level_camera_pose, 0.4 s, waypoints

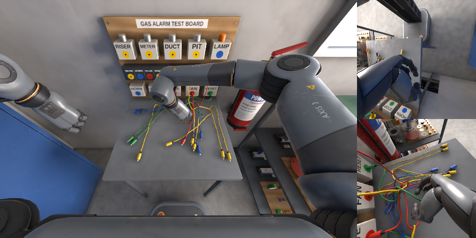R 17 446 441, -4 72 69, 69 52 -51, 11, tips 17 27 108, 26 65 109, 6 44 75, -13 40 66. L -372 327 279, -30 72 62, -63 -64 44, 7, tips 17 -30 107, 25 -63 108, 6 -44 75, -13 -40 67. Base. Head 0 50. Camera 1281, 0 76 65, 100 0 0
R504611360496572569569552449011t500500500i500500500m500500500r500500500 L407582320470572562437436544007t500500500i500500500m500500500r500500500 B500500500 E500500

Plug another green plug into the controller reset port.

R504612360496572569569552449003t500505500i499493500 Lt500501500
